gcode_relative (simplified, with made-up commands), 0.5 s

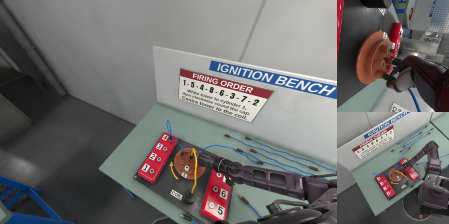R 392 -250 936, 78 -19 -60, 19 98 -6, 6, tips 12 27 104, 13 54 105, 6 38 52, -8 36 46, -18 35 42. Base. Camera 129 -21 1567, 68 -15 -72, -22 -98 0

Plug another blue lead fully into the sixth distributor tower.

G91 G1 X1.5 Y1.5 Z17.2 A4.2 B4.2 C-2.3 S6.2
